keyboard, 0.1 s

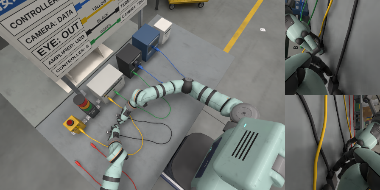R -115 820 203, -54 82 19, -34 0 -94, 18, tips 14 18 91, 14 61 92, 6 37 62. L -161 820 105, -56 82 13, -23 0 -97, 18, tips 14 -18 90, 14 -61 91, 6 -36 62. Base. Camera 821, 2 92 38, 100 -2 0

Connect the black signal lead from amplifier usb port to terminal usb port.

R> x7 thumb 0 2 0 index 0 -2 0 L> x7 thumb 0 -1 0 index 1 2 0
